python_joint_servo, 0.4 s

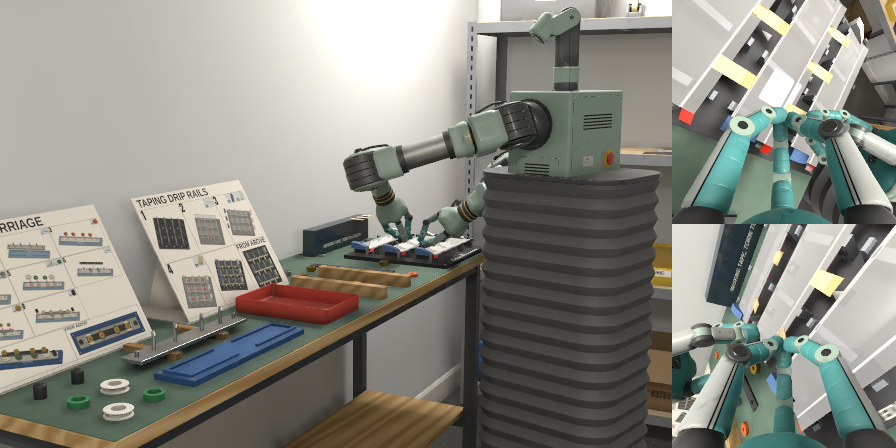R joints 65 12 -111 123 43 -121 -36, 446 34 45, 79 19 -59, -57 -15 -81, 0, tips 0 -8 147, 6 4 146, -7 4 146. L joints 68 41 -85 100 -103 61 -62, 486 73 57, 2 -60 -80, -11 -80 59, 1, tips 0 9 146, 11 2 147, 0 -5 145. Torso joints 437. Base. Camera -1116 2051 505, 68 -72 -16, -73 -69 0
right.servo_j([1.128, 0.213, -1.942, 2.153, 0.754, -2.106, -0.623])
right.gripper.move(0.000)
right.move_thumb(0.000, -0.008, 0.147)
right.move_index(0.006, 0.004, 0.146)
right.move_middle(-0.007, 0.004, 0.146)
left.servo_j([1.185, 0.722, -1.489, 1.753, -1.799, 1.062, -1.076])
left.gripper.move(0.001)
left.move_thumb(0.000, 0.009, 0.146)
left.move_index(0.011, 0.002, 0.147)
left.move_middle(0.000, -0.005, 0.145)
torso.move(0.437)
base.move(0.000, 0.000, 0.000)

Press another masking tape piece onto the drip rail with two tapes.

right.servo_j([1.113, 0.212, -1.951, 2.148, 0.740, -2.112, -0.617])
right.move_thumb(0.000, -0.002, 0.144)
right.move_index(-0.001, -0.001, 0.142)
right.move_middle(-0.001, 0.001, 0.143)
left.servo_j([1.166, 0.643, -1.501, 1.715, -1.850, 1.034, -1.014])
left.gripper.move(0.000)
left.move_thumb(0.000, 0.006, 0.145)
left.move_index(0.007, 0.003, 0.145)
left.move_middle(0.000, -0.003, 0.144)
